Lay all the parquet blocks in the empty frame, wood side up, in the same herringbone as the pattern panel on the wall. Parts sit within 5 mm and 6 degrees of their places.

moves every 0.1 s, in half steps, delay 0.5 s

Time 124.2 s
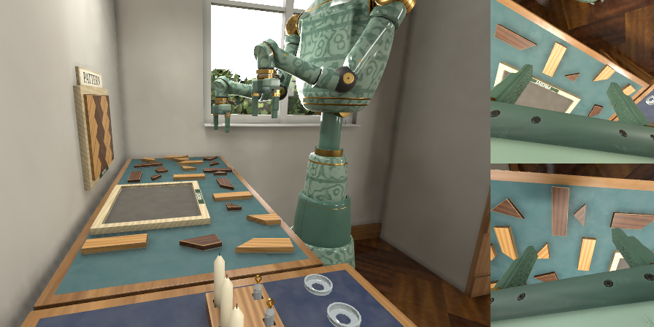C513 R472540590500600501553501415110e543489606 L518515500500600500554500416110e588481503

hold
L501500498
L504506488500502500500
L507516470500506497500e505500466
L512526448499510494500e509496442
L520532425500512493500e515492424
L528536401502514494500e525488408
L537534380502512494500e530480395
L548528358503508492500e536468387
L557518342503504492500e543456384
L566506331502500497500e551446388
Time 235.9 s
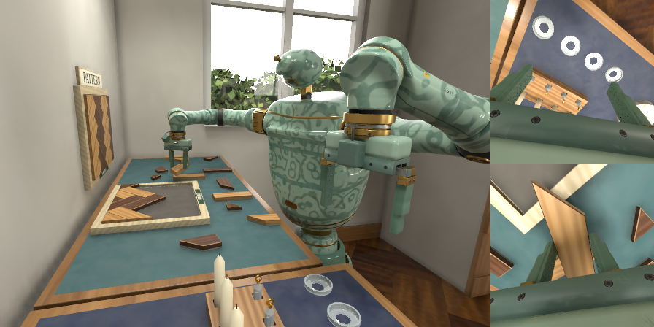C513 R428578543500600502401500513049e469523603 L546544349500600500558500419110e610514371

R504498370498454499500
R504498370497454500500
R504498370499454502500
R504498370499454502500
R503500374497454500500
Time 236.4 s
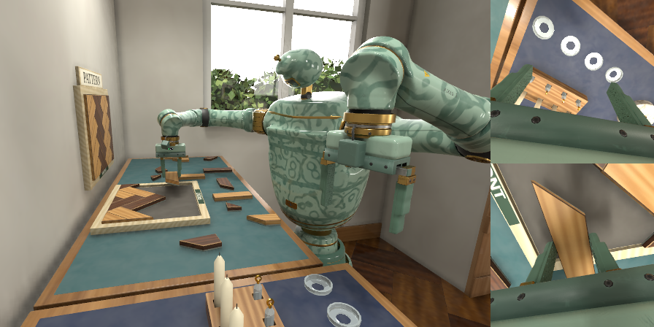C513 R429579509500600502405500470049e450523577 L546544349500600500558500419110e610514371

R503500381497458500500
R502506398499464502500
R499520422498472503500
R499522452499482502500
R497510480
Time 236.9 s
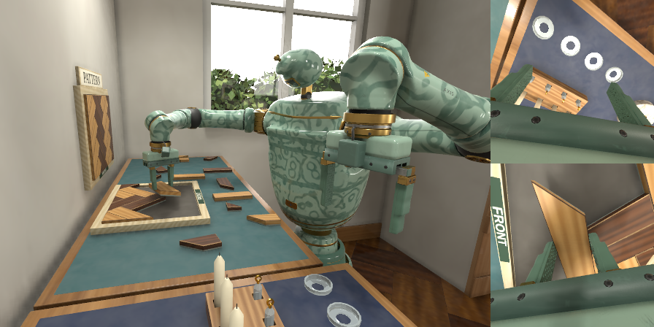C513 R430579474500600502426501433049e444521544 L546544349500600500558500419110e610514371

hold
R499498502
hold
R500502500
R499508502
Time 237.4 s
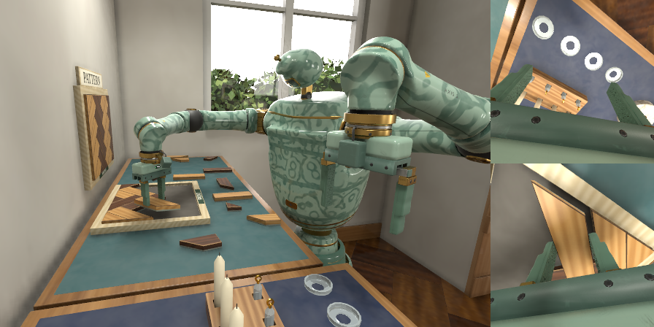C513 R430582450499600502449501414049e449522519 L546544349500600500558500419110e610514371

R499516502
R499526502
R498524499
R497512498
R495504496
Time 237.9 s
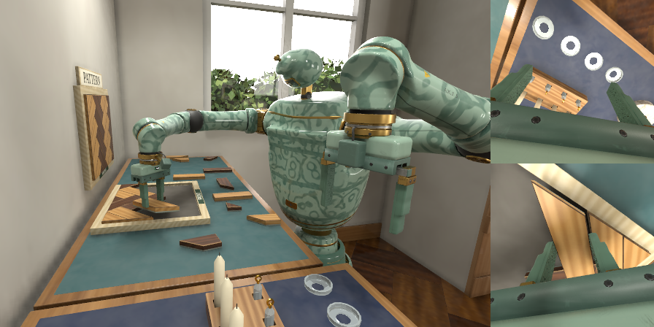C513 R430582449499600501449501414049e449522519 L546544349500600500558500419110e610514371

R492500497
R494500498
hold
hold
R500498500497500500515
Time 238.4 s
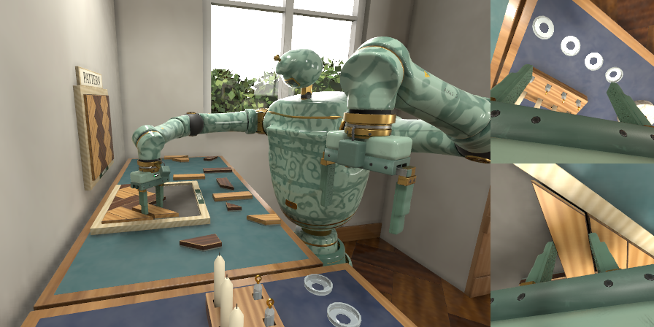C513 R429588449499600501449501414049e449525518 L546544349500600500558500419110e610514371

hold
hold
hold
R500488500
R499468502
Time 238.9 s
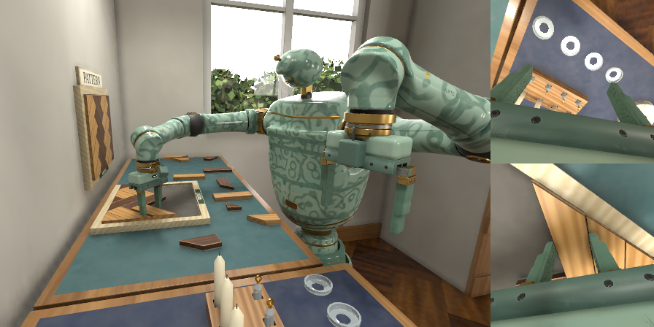C513 R428588448499600501449501414049e450526517 L546544349500600500558500419110e610514371

R509454494500494500500
R530456480500484500500
R552468464500470500500
R572484449500460500500
R586496437500452500500
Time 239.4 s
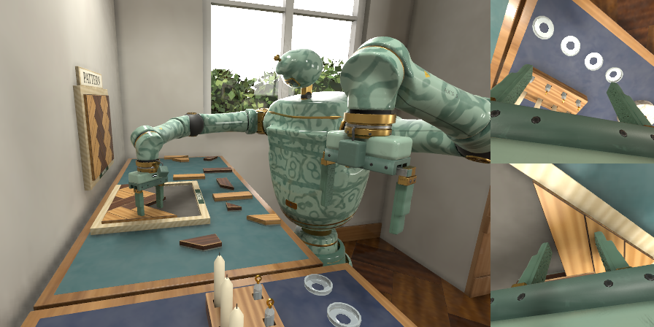C513 R428588448499600500449500414064e449525517 L546544349500600500558500419110e610514371

R593500430500446500500
R597500428500444500500
R600498428498444499500
R596500430498446499500e554508433
R588506434498448499500
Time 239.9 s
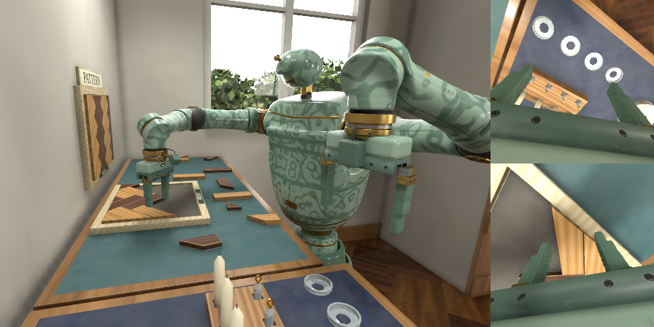C513 R438578441499600500467500406064e452519512 L546544349500600500558500419110e610514371

R576516443498456499500
R560526458498466499500
R538522474500478500500
R516510489
hold
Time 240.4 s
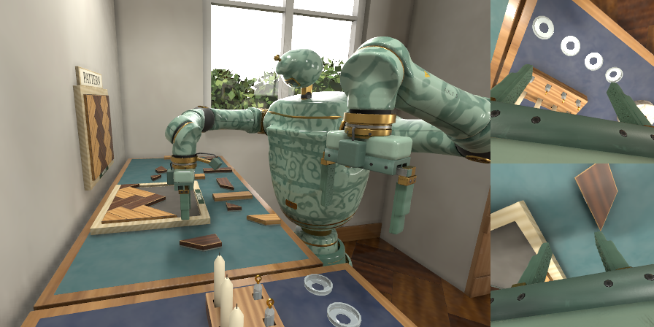C513 R463579421499600500518500402064e464519494 L546544349500600500558500419110e610514371

hold
hold
hold
R497520500499502502500
R494538501500504503500
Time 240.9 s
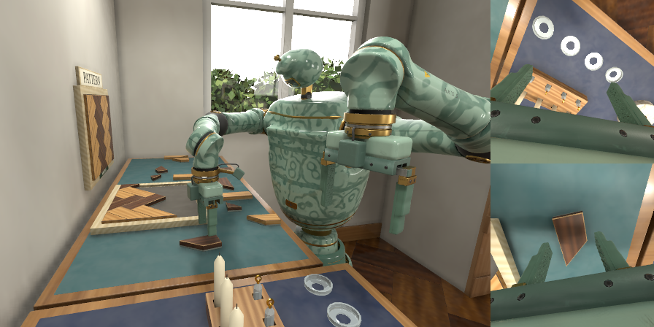C513 R477583411500600501544501410064e475522483 L546544349500600500558500419110e610514371

R496542502
R500532500
R502518501
hold
hold
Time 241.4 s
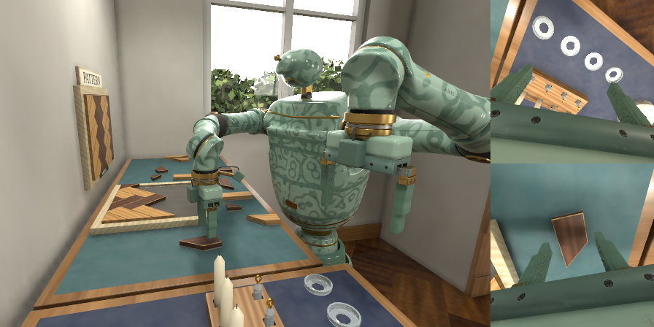C513 R476586411499600500543500410064e475523484 L546544349500600500558500419110e610514371

hold
R500498500500502500460
R500498500500502500460
R502498501500500500460
R502500501500500500490
R500482500500500500490
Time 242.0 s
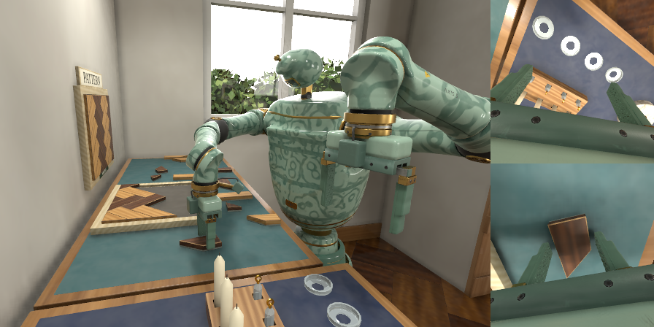C513 R476592411498600500542501409064e476527483 L546544349500600500558500419110e610514371

R500452500500500500490
R492434511500506500500
R480438530500518500500
R464458551500534500500
R447480570501550498500
